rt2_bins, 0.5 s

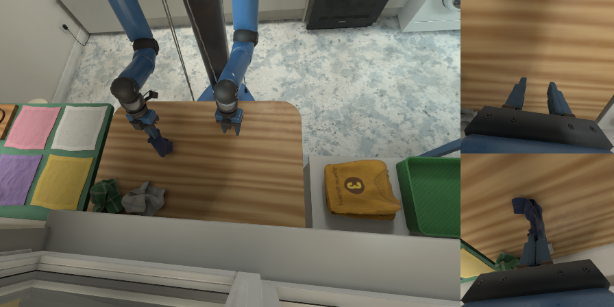R 507 -145 309, 25 -1 -97, 16 99 3, 6. L 461 161 260, 14 -2 -99, 17 99 0, 44. Base. Camera 812 276 1028, -31 -14 -94, -8 99 -12

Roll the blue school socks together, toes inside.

0 131 159 94 139 145 140 247 128 128 128 128 128 128 137 128 128 128
